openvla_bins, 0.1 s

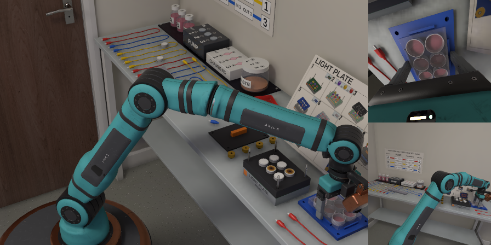R 428 243 1568, 2 83 56, 88 -27 38, 98. Base. Camera 1110, -2 -83 -56

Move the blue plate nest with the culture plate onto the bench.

129 128 128 128 128 128 255 128 128 128
